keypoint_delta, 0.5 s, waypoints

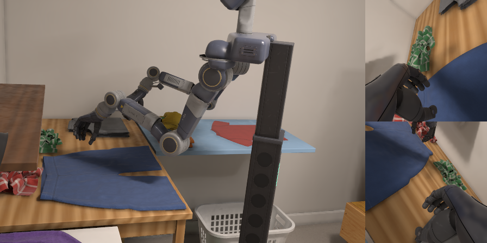R -195 545 1954, 0 100 3, -77 1 -64, 40, tips 15 20 124, 21 74 125, 4 74 125, -12 75 122, -28 77 109. L -351 569 1627, -22 96 -16, 74 5 -67, 40, tips 15 -20 124, 21 -74 125, 4 -74 125, -12 -75 122, -28 -77 109. Base. Camera 1493, 2 27 96, 100 -9 0

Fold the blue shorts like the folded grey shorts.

R540536444463500521516498474t500499500i500500500m500501500r500500500l500500500 L437529494466490479479491502t500501500i500500500m500499500r500500500l500501500 B500500500
